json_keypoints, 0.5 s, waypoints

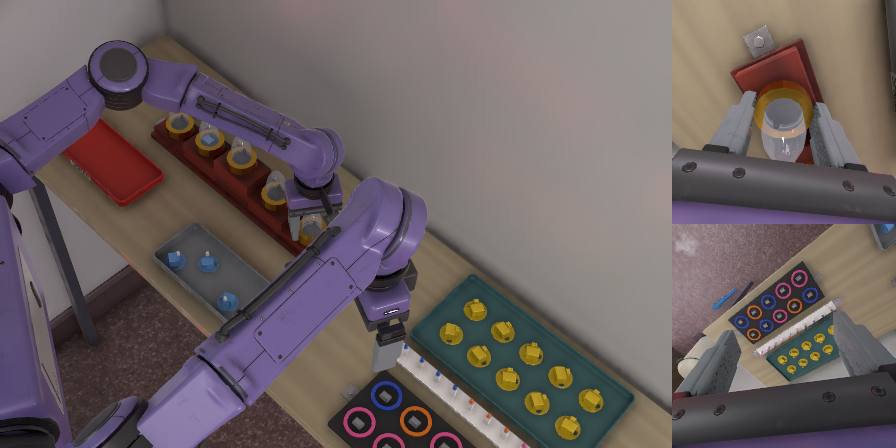R 519 -213 415, 0 0 -100, 0 100 0, 94. L 599 198 55, 0 0 -100, -99 14 0, 55. Base. Camera 260 -685 1323, 24 55 -80, 94 -35 5
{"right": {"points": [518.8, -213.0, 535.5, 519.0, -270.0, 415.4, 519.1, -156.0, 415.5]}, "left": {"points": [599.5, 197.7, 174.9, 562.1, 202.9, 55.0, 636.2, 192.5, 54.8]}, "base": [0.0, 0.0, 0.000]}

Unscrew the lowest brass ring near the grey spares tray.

{"right": {"points": [519.4, -212.5, 535.2, 519.5, -269.5, 415.3, 519.7, -155.5, 415.2]}, "left": {"points": [601.1, 197.8, 174.7, 556.2, 203.5, 54.9, 645.3, 192.1, 54.6]}}
